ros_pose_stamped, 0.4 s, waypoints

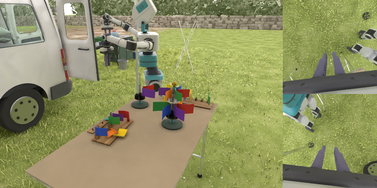R 479 -246 1216, -6 19 -98, 95 32 0, 31. L 451 289 1053, 3 -4 -100, -72 -70 0, 20. Base. Camera 236 2212 1527, -5 -92 -38, -100 6 -1
right_pose: {position: {x: 0.4794, y: -0.2460, z: 1.2162}, orientation: {x: -0.582, y: -0.807, z: -0.060, w: 0.081}}
right_gripper: {position: 0.0314}
left_pose: {position: {x: 0.4508, y: 0.2888, z: 1.0533}, orientation: {x: 0.921, y: -0.389, z: 0.021, w: 0.011}}
left_gripper: {position: 0.0200}
base: {forward: 0.0000, left: 0.0000, turn_left: 0.000}

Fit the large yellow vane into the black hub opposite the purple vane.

right_pose: {position: {x: 0.4792, y: -0.2448, z: 1.2170}, orientation: {x: -0.582, y: -0.807, z: -0.060, w: 0.080}}
left_pose: {position: {x: 0.4499, y: 0.2899, z: 1.0533}, orientation: {x: 0.921, y: -0.389, z: 0.022, w: 0.011}}
base: {forward: -0.0004, left: 0.0000, turn_left: 0.145}
